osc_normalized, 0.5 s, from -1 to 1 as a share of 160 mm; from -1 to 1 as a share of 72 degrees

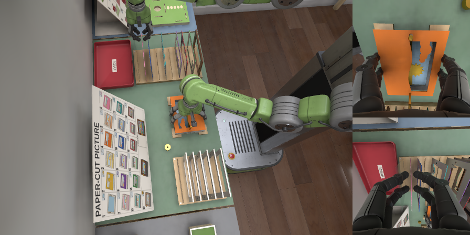R 644 -322 163, 0 1 -100, -100 -1 0, 9, tips 18 -12 147, 18 13 147, -18 12 147, -18 -12 147. L 484 17 36, -2 1 -100, 100 0 -2, 125, tips 18 69 148, 18 -72 147, -18 -72 147, -18 69 148. Base. Camera 621 342 941, -9 -34 -94, -99 13 5

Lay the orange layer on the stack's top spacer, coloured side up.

[-0.002, -0.001, 0.001, 0.000, 0.000, 0.000, 0.87, 0.000, 0.000, 0.000, 0.000, 0.000, 0.000, 0.000, 0.000, 0.000, 0.000, 0.000, 0.000, -0.001, -0.001, -0.083, 0.000, 0.000, 0.000, -0.98, 0.000, 0.130, -0.023, 0.000, -0.181, -0.039, 0.000, -0.173, -0.036, 0.000, 0.172, -0.033, 0.000, 0.000, 0.000]
